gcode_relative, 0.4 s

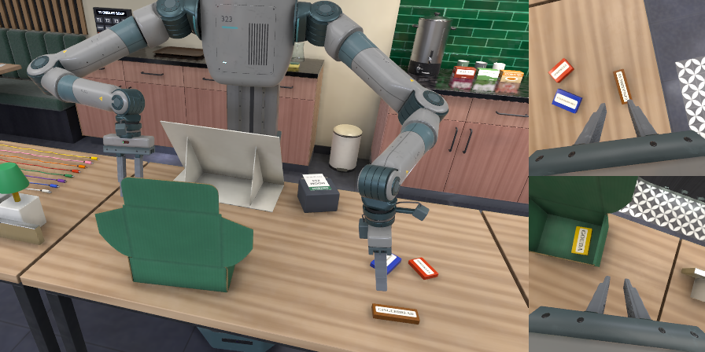R 470 -279 151, 25 1 -97, 6 -100 1, 32. L 654 415 95, 2 20 -98, 99 -17 -2, 50. Base. Camera 1335 182 724, -87 -7 -48, -11 99 4

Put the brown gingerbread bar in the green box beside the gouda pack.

T2 G91 G1 X14.5 Y22.1 Z-12.5 A-0.2 B0.2 C3.3 S49.6
